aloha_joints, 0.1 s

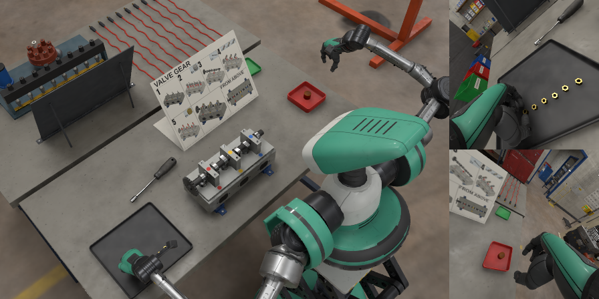R joints 110 87 -75 114 -103 86 -140, 472 -399 250, 0 0 -100, 97 -25 0, 23, tips 15 21 125, 15 73 125, 6 44 74, -10 40 66, -21 39 59. L joints 122 119 -119 110 77 -49 0, 374 547 8, 0 -1 -100, -99 -11 0, 7, tips 18 -31 107, 18 -63 107, 6 -44 74, -10 -40 66, -21 -39 60. Torso joints 226. Base. Camera -263 698 1404, 47 -38 -80, -65 -76 -2
[2.122, 2.081, -2.076, 1.918, 1.340, -0.860, 0.007, 0.08, 0.018, -0.031, 0.107, 0.018, -0.063, 0.107, 0.006, -0.044, 0.074, -0.010, -0.040, 0.066, -0.021, -0.039, 0.060, 1.919, 1.514, -1.315, 1.991, -1.798, 1.497, -2.441, 0.24, 0.015, 0.021, 0.125, 0.015, 0.073, 0.125, 0.006, 0.044, 0.074, -0.010, 0.040, 0.066, -0.021, 0.039, 0.059, 0.226, 0.000, 0.000, 0.000]

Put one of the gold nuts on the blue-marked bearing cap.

[2.117, 2.077, -2.093, 1.914, 1.333, -0.837, 0.011, 0.08, 0.017, -0.030, 0.106, 0.018, -0.064, 0.108, 0.006, -0.044, 0.074, -0.010, -0.040, 0.067, -0.021, -0.039, 0.060, 1.919, 1.514, -1.315, 1.991, -1.798, 1.497, -2.442, 0.24, 0.015, 0.021, 0.125, 0.015, 0.073, 0.125, 0.006, 0.044, 0.074, -0.010, 0.040, 0.065, -0.021, 0.039, 0.060, 0.226, 0.000, 0.000, 0.000]
